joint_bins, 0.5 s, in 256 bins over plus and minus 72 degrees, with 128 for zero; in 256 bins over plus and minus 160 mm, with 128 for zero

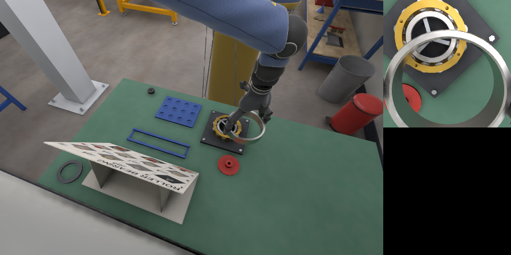R joints 88 21 -111 112 -70 -10 60, 619 -9 129, 1 0 -100, -48 88 0, 142, tips 0 -83 177, 15 82 178, -15 82 179. Torso joints 912. Base. Camera 1048 -172 707, -56 -6 -83, -11 99 0

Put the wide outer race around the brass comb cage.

123 137 123 135 132 119 125 214 128 128 128 128 128 128 128 128 128 130 128 128 128
